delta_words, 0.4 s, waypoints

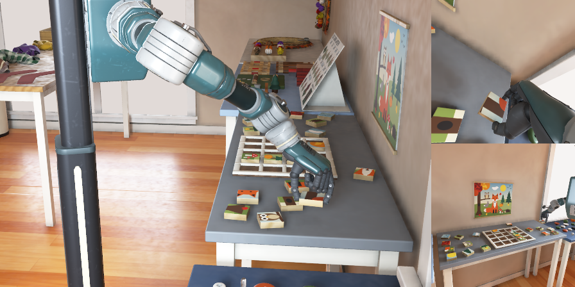R 219 521 1207, 0 100 0, 96 0 -29, 32, tips 15 14 124, 15 78 126, 6 43 67, -10 40 59, -21 40 54. Base. Camera 589, 0 31 95, 100 0 0

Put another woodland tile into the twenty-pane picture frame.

R right 3 up 5 away 27 ccw 4 close 15t500511499i501489499m500501497r499501497l500502497 B500500500
